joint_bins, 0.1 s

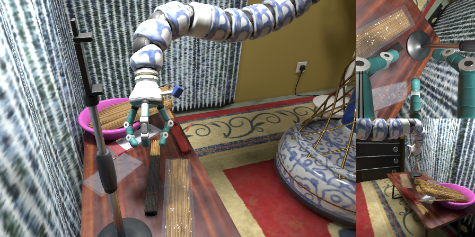R joints -8 19 1 12 36 -29 -5, 910 103 208, 15 60 -79, 94 17 31, 63, tips 0 -40 146, 35 19 147, -35 19 147. Torso joints 239. Camera 964 573 559, -23 -82 -52, -96 28 -1

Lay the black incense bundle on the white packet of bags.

131 128 126 128 125 128 128 115 128 128 128 128 128 128 128 128 128 121
